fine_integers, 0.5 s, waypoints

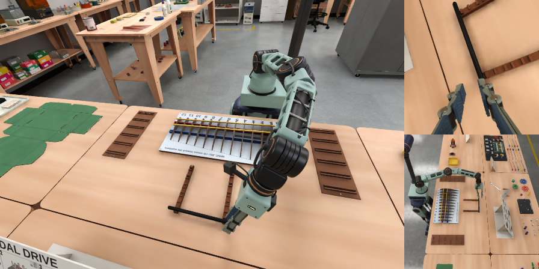R 763 -67 55, 16 -33 -93, -97 11 -21, 28. Base. Camera 990 -53 611, -70 -23 -68, -25 97 -7
76347,-6707,5476,19602,-22627,5506,2801,0,0,0

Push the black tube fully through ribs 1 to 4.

75132,-5984,3976,20878,-22227,5123,2002,3,-1,0
